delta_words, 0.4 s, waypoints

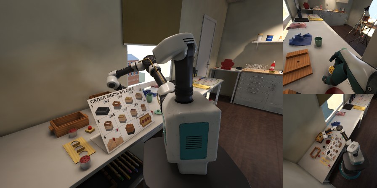R -116 395 1018, -4 87 49, 99 -3 13, 37, tips 15 11 124, 15 83 125, 6 43 74, -10 40 66, -22 39 60. Base. Camera 1399, 0 34 94, 100 -1 0

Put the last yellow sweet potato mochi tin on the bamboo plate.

R right 37 down 40 near 17 tipaway 3 cw 15 tipleft 2 open 1i500500500m500500500l500500500 B500500500
